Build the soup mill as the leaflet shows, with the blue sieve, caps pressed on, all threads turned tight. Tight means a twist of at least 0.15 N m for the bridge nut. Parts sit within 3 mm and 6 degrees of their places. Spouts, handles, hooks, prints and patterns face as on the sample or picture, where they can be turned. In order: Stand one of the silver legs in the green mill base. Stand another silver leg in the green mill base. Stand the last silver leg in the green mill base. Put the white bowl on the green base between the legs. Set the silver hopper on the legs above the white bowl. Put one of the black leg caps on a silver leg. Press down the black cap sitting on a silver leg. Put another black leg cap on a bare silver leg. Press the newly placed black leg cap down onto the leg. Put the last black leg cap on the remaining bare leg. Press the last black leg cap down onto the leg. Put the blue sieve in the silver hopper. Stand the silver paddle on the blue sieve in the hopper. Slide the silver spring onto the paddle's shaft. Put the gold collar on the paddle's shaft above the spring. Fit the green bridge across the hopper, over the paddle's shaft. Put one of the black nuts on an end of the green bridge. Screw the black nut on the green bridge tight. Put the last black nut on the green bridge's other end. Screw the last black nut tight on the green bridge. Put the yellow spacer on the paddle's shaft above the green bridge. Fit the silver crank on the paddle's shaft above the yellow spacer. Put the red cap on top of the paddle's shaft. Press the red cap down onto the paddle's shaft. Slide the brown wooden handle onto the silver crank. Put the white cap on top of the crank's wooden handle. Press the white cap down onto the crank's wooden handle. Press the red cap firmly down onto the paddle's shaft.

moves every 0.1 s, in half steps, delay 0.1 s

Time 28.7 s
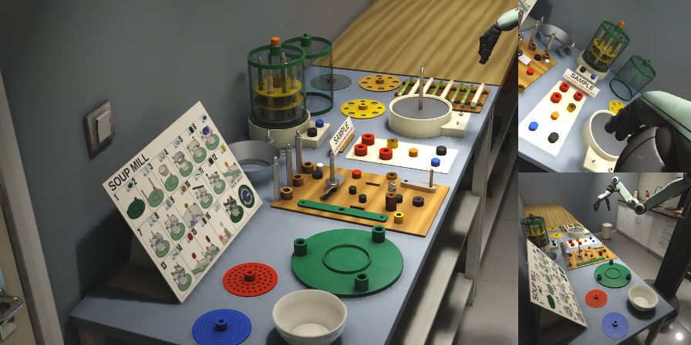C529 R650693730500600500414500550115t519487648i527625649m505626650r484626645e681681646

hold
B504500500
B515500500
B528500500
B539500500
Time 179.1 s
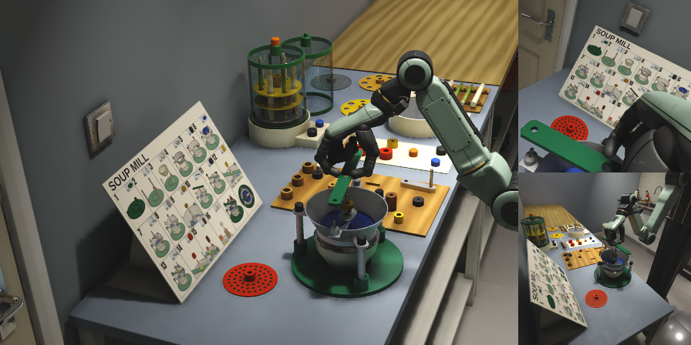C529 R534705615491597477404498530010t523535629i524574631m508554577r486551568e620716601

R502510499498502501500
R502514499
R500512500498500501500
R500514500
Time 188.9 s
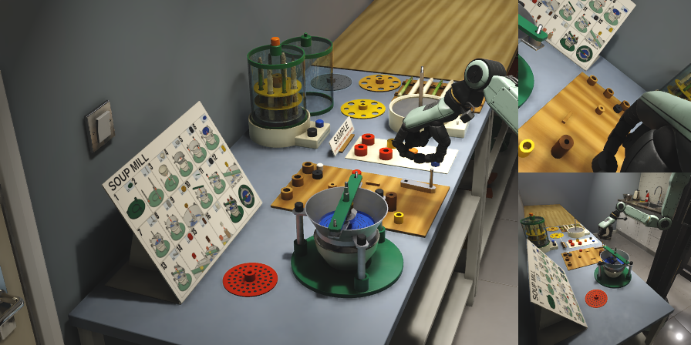C529 R583728671497600502410496543010t523535629i524575630m508554576r486552567e652692587

R480474472500482500500
R471470459500474500500
R463466448500468500500
R458466441499466498500
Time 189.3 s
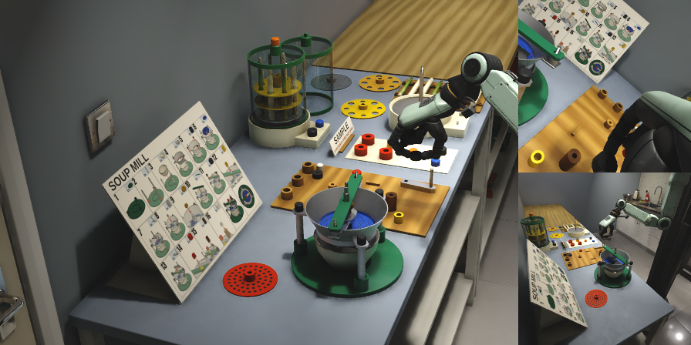C529 R579723665496600502405496530010t523535629i524575630m508554576r486552567e651692588

R454468439497464500500
R454470439498462501500
R456472438498462501500
R455474437498464501500
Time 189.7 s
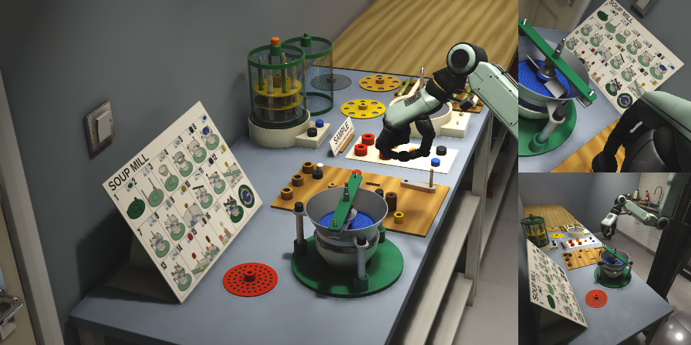C529 R569716652497600501400497502010t523535629i524575630m508554576r486552567e648692591

R454474435498464501500
R452476436498462501500
R452478436497462500500
R452478436497464500500
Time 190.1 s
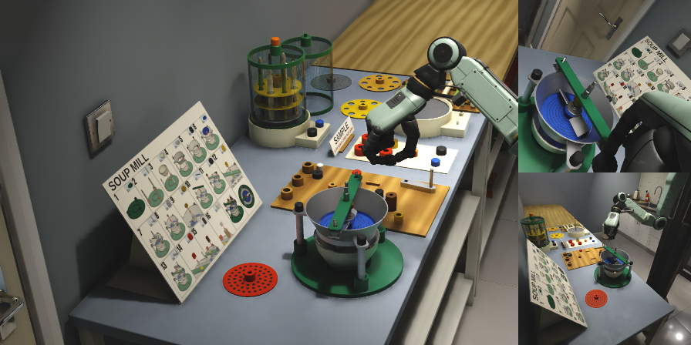C529 R559710637496600500403497474010t523535629i524575630m508554576r486552567e643691595

R454480435498464501500
R454482435498464501500
R451484434498464501500
R451486434498464501500
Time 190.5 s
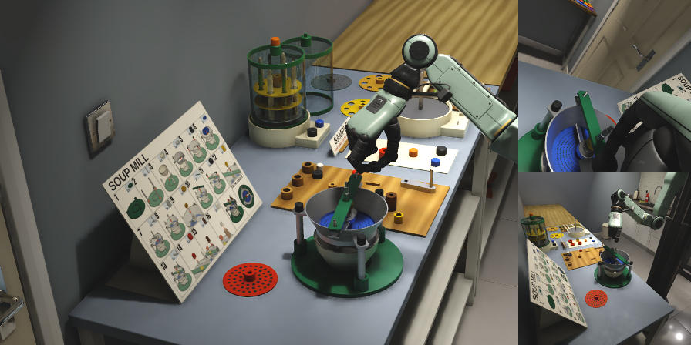C529 R548706623497600499414497448010t523535629i524575630m508554576r486552567e635690599

R452490433497464500500
R451494432497462500500
R451498434498464501500
R451504434498464501500
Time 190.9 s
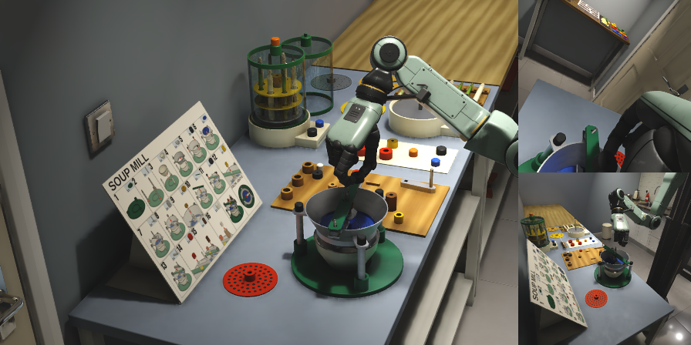C529 R537704608498600498433497426010t523535629i524575630m508554576r486552567e623687601

R455516437498464501500
R459528443498466501500
R472536461498470501500
R486538480498478501500
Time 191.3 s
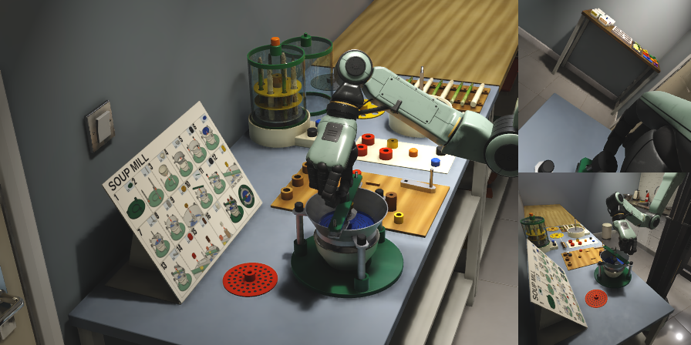C529 R527707594499600497455497411010t523535629i524575630m508554576r486552567e612683600

R495524493498488501500
hold
hold
R501506502501502502500
